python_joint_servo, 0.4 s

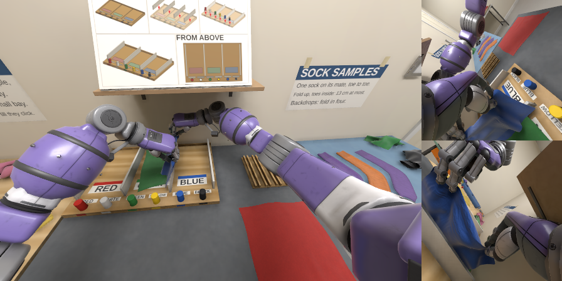R joints 90 30 -45 51 116 -55 -95, 716 -143 153, 52 38 -77, 11 86 50, 0, tips 15 34 124, 23 47 125, 7 46 124, -10 43 56. L joints 93 11 -52 76 80 -78 -68, 566 -79 150, 32 -14 -94, 38 93 0, 0, tips 19 -50 122, 24 -65 125, 5 -51 125, -10 -43 56. Torso joints 401. Base. Head -28 36. Camera 174 -41 496, 71 -38 -59, -47 -88 0
right.servo_j([1.572, 0.531, -0.785, 0.891, 2.025, -0.960, -1.655])
right.gripper.move(0.000)
right.move_thumb(0.015, 0.034, 0.124)
right.move_index(0.023, 0.047, 0.125)
right.move_middle(0.007, 0.046, 0.124)
right.move_ring(-0.010, 0.043, 0.056)
left.servo_j([1.620, 0.192, -0.901, 1.328, 1.391, -1.365, -1.178])
left.gripper.move(0.000)
left.move_thumb(0.019, -0.050, 0.122)
left.move_index(0.024, -0.065, 0.125)
left.move_middle(0.005, -0.051, 0.125)
left.move_ring(-0.010, -0.043, 0.056)
torso.move(0.401)
base.move(0.000, 0.000, 0.000)
head.move(-0.488, 0.630)

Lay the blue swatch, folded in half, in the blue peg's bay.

right.servo_j([1.533, 0.617, -0.786, 0.978, 1.992, -0.954, -1.610])
right.move_thumb(0.017, 0.052, 0.118)
right.move_index(0.020, 0.038, 0.120)
right.move_middle(0.005, 0.039, 0.121)
right.move_ring(-0.010, 0.042, 0.056)
left.servo_j([1.608, 0.125, -0.937, 1.314, 1.345, -1.337, -1.127])
left.gripper.move(0.001)
left.move_thumb(0.017, -0.060, 0.117)
left.move_index(0.023, -0.061, 0.123)
left.move_middle(0.005, -0.043, 0.120)
